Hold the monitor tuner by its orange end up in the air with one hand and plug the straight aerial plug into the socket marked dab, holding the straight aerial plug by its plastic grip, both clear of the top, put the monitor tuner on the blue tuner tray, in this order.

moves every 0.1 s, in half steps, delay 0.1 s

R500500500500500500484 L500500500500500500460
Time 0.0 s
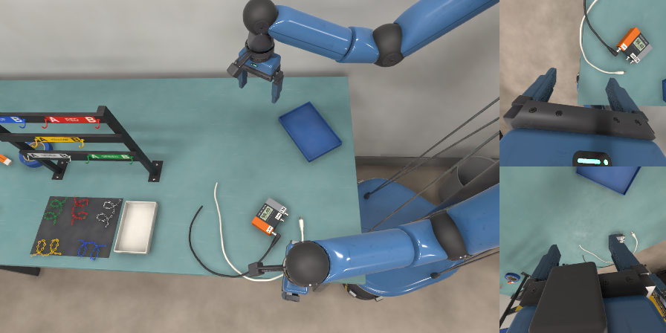C564 R489680394493600493585502447094e568650400 L505706278490599507515495599094e586671290

R500500496500496500500 L500500500500502500460
R500502489501488502500 L500500500498504501460
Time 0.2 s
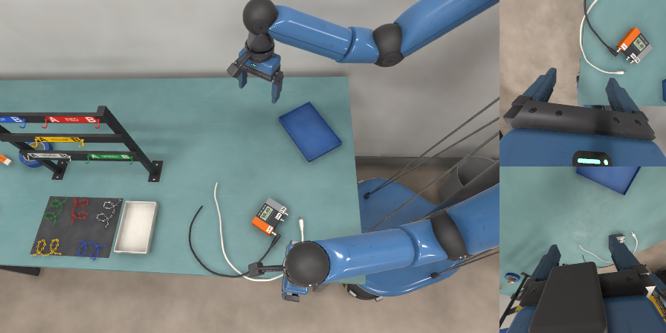C564 R489680394493600493585502448094e568650400 L505706277490599507515495599094e586671290

R502508476500472504500 L500498500497510503500
R503512461498456507500 L500498500498516505460
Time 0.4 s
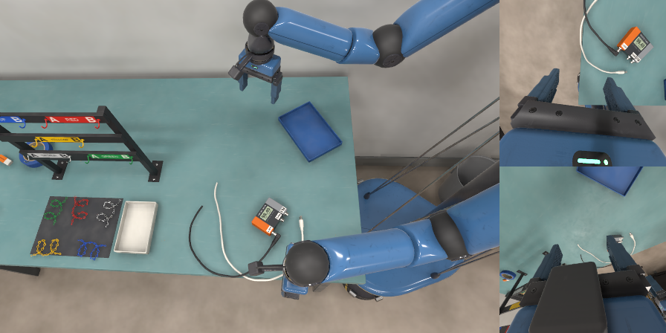C564 R489681392492599493589503454080e568650399 L505706277490599506518496598077e586671290

R502516448499444509500 L500500500496520506464
R504518437502434510500 L499500498494524507500
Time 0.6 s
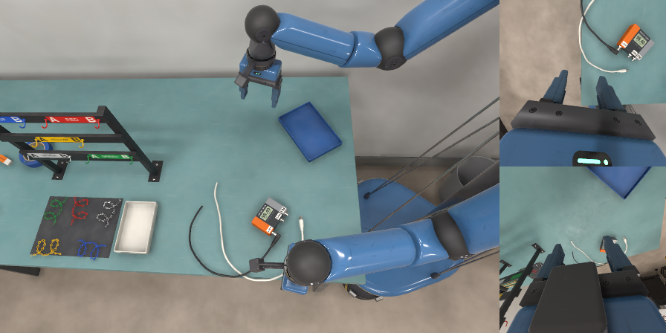C564 R489682387491599491596506471078e569651398 L505706278488599506524497597048e587671291

R504520430502430510500 L499498498493526505500
R503520427500430513500 L499498498493526505500
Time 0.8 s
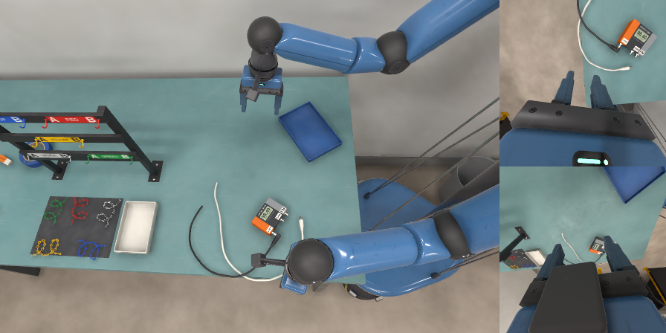C564 R490684380490599489599510497078e571652395 L505706277486599505534500594034e588671291

R503520427500430513500 L500500500494524507500
R505518426501430515500 L500500500494524507500
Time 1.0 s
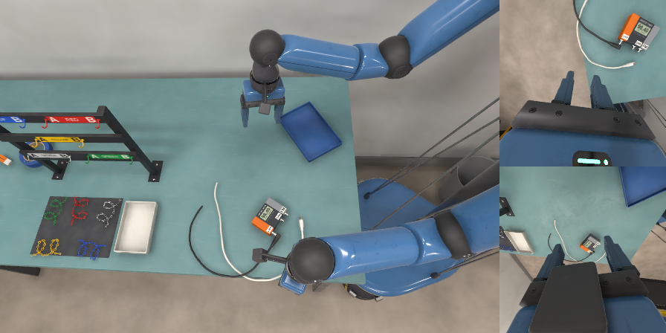C564 R490687372489598487596514524078e572652393 L505706277485599503543503590034e588671291

R505518426502432516500 L500500500491526505500
R505518426504432516500 L499498498491526505500
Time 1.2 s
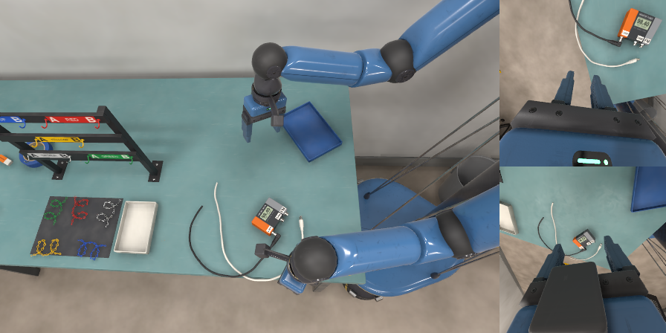C564 R490689363487598484585519549078e573653390 L505706277483598502551507586034e590672291

R505518426504432516500 L499498498493526505500
R503518428502430518500 L499500498493526505500
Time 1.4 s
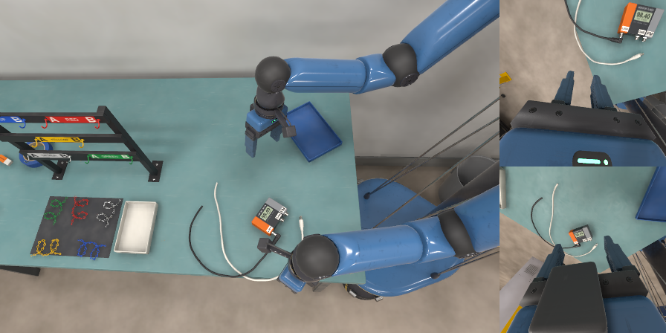C564 R491691355486597482568523569078e574653387 L505706277481598501559511580034e590672292

R502520431503430520500 L499500498491524505500
R503520433505432519500 L498500501491524505500
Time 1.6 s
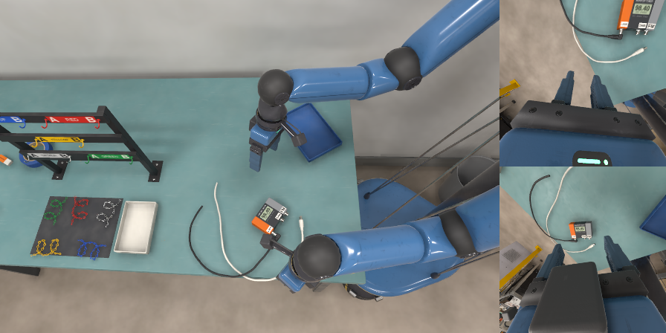C564 R491693347484596479546526585078e575653384 L504706277479598500567514573034e591672292

R504520435506432521500 L498498501491526505500
R502520437506430521500 L500498500491526505500
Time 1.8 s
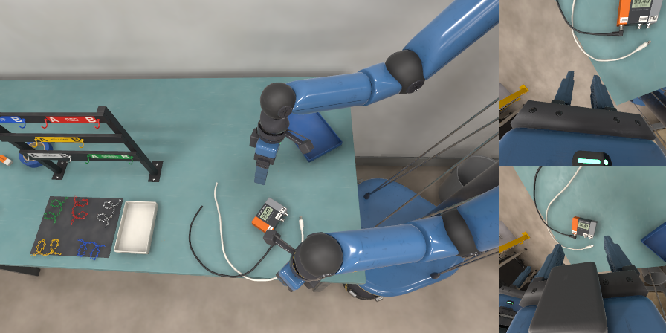C564 R491696340483596477520526594078e575653382 L504706277477597499573518566034e592672292

R500520442506430523500 L500500500491524505500
R500520447507430525500 L500500500491524503500
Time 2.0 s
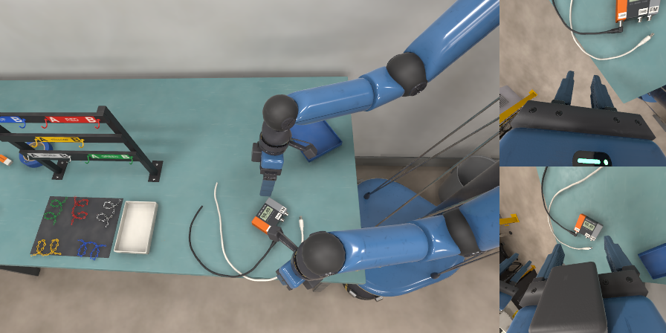C564 R491698333481595474492524597078e576653379 L504706277475597498579521558034e593672292

R500524453509430524500 L499498498489526504500
R496524461509430524500 L497498499489526504500
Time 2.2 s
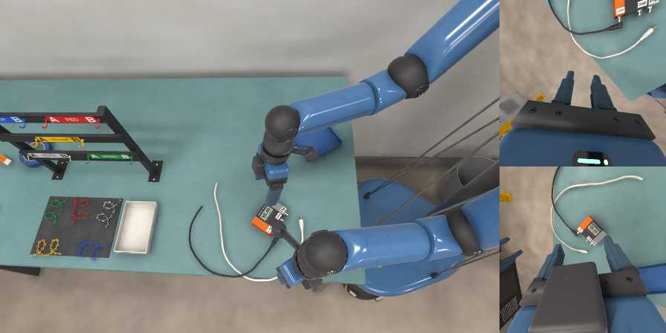C564 R491701327480594472464519591078e576652377 L504706277474596497584525549034e595673293

R496522467507434525500 L498500501491522503500
R496520478506444523500 L500500500492520503500
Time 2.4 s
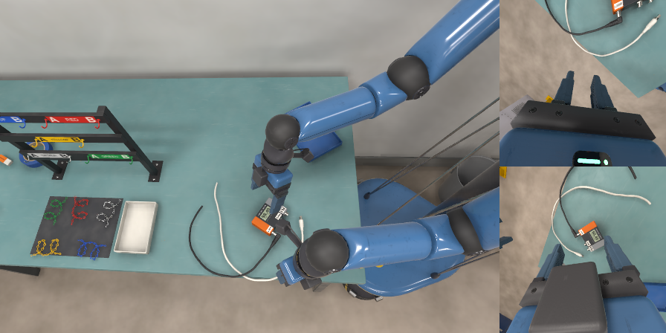C564 R491703323479593470440512579078e576651376 L504706277472596495588528539034e596673293

R497516486507458519500 L500500500494516502500
R497508492505472513500 L500498500496510501500
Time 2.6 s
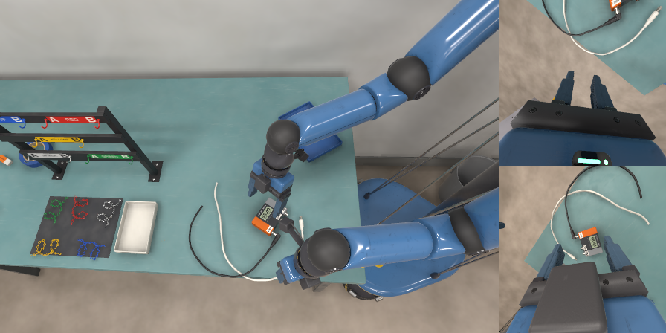C564 R490706321477592468425505566078e576651375 L504706277470595495590530532034e596673293

R499504496503484508500
L500500500498502501500
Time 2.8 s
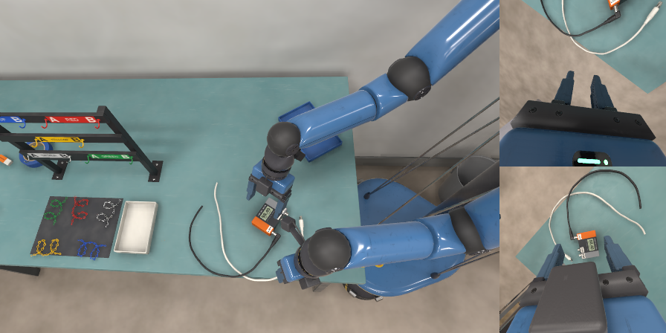C564 R490706320476591467419500559078e576651375 L504706277470595495591530529034e597673293

hold
hold
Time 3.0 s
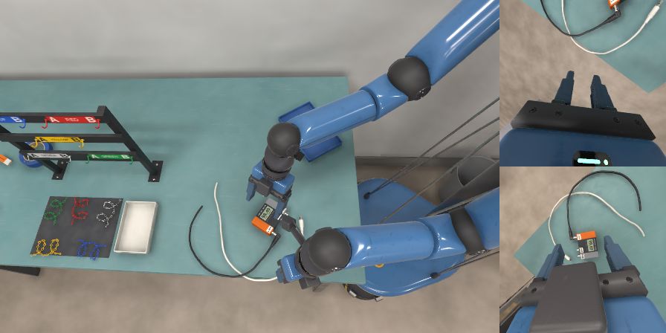C564 R490706320476591467418500558078e576651375 L504706277470595494591531528034e597673293

hold
R500504500 L502504499
R500516500e500516500 L502514499e502516499
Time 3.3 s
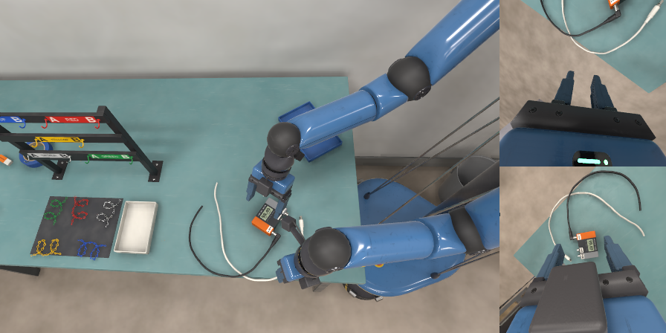C564 R490707320476591467418500558078e576651375 L504706277470595494591531528034e597673293

R500530500e500534500 L500530500e500534500
R501542502e501544502 L500542500e500542500
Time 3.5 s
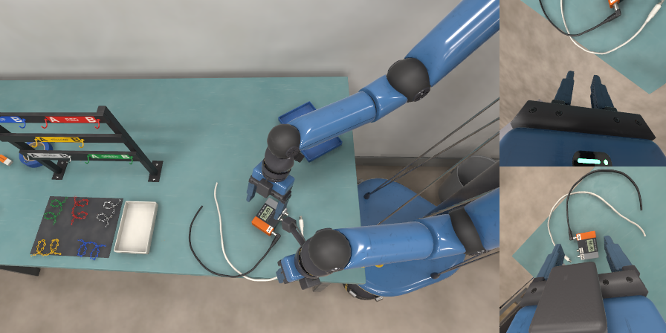C564 R490709320476591467418500558078e576652375 L504709276470595494591531528034e597674293

R500550500e500542500 L500550500e503542501
R500550500e500540500 L500550500e503542501
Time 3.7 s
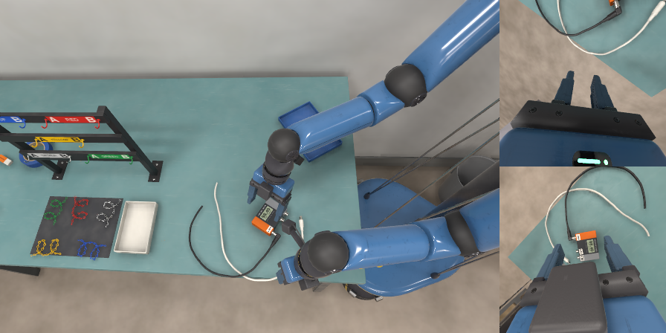C564 R490714320476591467418500558078e576657375 L504714276470595494591531529034e597679293

R500542500e500540500 L500542500e500540500
R500536500e500540500 L500536500e500540500
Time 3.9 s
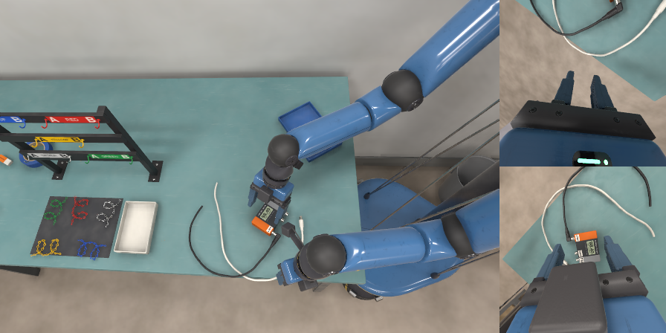C564 R490720320476591467418500558078e576662375 L504719276470595494591531529034e597684293

R502538499e500540500 L501538502e500540500
R502540499e500540500 L501540502e500540500
